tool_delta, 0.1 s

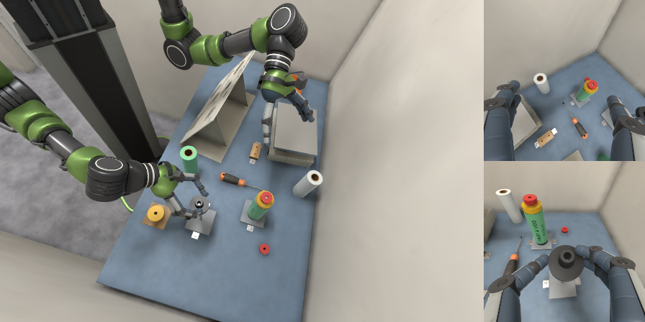R -37 604 172, 74 59 -32, -30 -14 -95, 43, tips 0 -31 145, 12 24 145, -12 34 146. L 186 455 339, 42 71 -56, -80 1 -59, 126, tips 0 75 145, 12 -74 147, -12 -74 147. Base. Camera 815, 12 88 45, 99 -13 0

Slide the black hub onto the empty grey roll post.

R488498509500500500484t500508498i500500500m500489498 L500500500500500500500 B500500500
